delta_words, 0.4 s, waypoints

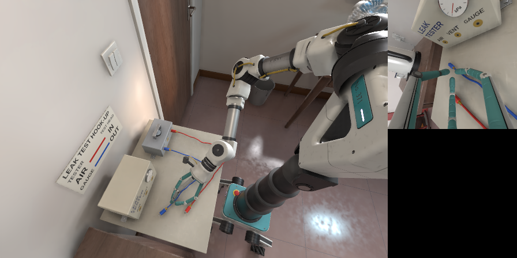R -73 784 149, -64 56 -52, 44 83 35, 16, tips 0 -15 200, 13 7 199, -13 7 199. Camera 828, 1 84 54, 100 -1 0

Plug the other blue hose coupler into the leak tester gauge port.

R left 29 down 18 near 19 ccw 4 close 10t500502500i499499500m501499500
